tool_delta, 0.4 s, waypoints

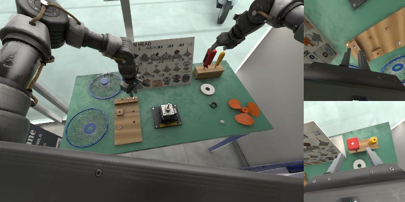R 374 433 620, -7 88 46, 99 0 15, 70. L -109 591 423, 0 100 0, -59 0 -81, 23. Camera 692, 0 85 53, 100 0 0

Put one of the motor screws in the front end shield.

R500500500500500500500 L497499541501500500500
